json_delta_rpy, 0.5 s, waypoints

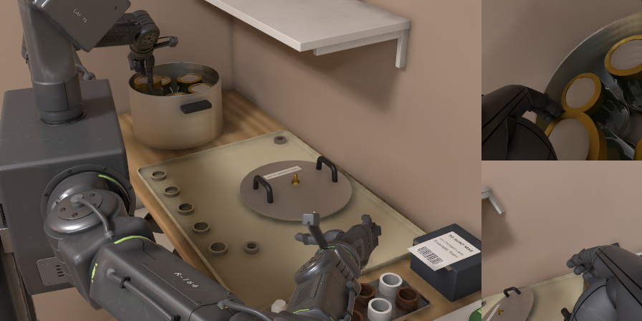R 444 -81 222, -8 94 -34, 100 9 0, 81, tips 12 -20 98, 17 98 99, 3 99 100, -10 99 97, -23 94 81. L 259 792 172, -1 0 -100, 1 -100 0, 67, tips 13 2 105, 21 -78 106, 6 -79 106, -9 -36 47, -18 -35 42. Base. Camera 93 -882 832, 21 85 -49, 97 -26 -3

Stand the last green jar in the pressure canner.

{"right": {"position": {"x": -0.4, "y": -0.5, "z": 0.2}, "rotation": {"roll": 0.1, "pitch": 0.0, "yaw": 0.0}, "thumb": {"thumb_x": 0.0, "thumb_y": -0.2, "thumb_z": -0.1}, "index": {"index_x": -0.1, "index_y": 0.0, "index_z": 0.0}, "middle": {"middle_x": 0.0, "middle_y": -0.1, "middle_z": 0.0}, "ring": {"ring_x": 0.1, "ring_y": -0.1, "ring_z": 0.1}, "little": {"little_x": -0.7, "little_y": 2.1, "little_z": -2.3}}, "left": {"position": {"x": -0.6, "y": -1.2, "z": -37.9}, "rotation": {"roll": 0.0, "pitch": 0.1, "yaw": 1.3}, "grip": 0.65, "thumb": {"thumb_x": 2.3, "thumb_y": -38.6, "thumb_z": -4.5}, "index": {"index_x": -2.2, "index_y": 21.6, "index_z": -0.5}, "middle": {"middle_x": 0.8, "middle_y": 19.2, "middle_z": -2.9}, "ring": {"ring_x": 0.3, "ring_y": 0.3, "ring_z": 0.2}, "little": {"little_x": 0.3, "little_y": 0.0, "little_z": -0.1}}}
